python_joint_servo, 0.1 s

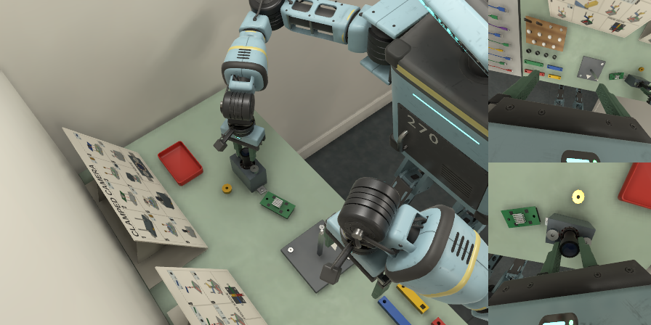R joints 98 72 -97 115 83 -79 -163, 399 -374 124, 1 0 -100, 45 -89 0, 33. L joints 116 22 -70 84 98 -115 65, 485 116 405, 0 0 -100, 0 -100 0, 110. Torso joints 488. Base. Camera 761 294 1208, -26 -50 -83, -81 58 -9
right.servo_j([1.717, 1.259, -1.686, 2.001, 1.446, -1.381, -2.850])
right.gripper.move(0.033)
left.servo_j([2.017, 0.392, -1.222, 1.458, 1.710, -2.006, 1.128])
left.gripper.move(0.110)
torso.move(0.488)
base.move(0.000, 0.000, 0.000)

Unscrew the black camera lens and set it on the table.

right.servo_j([1.759, 1.272, -1.646, 2.019, 1.491, -1.449, -2.827])
right.gripper.move(0.021)
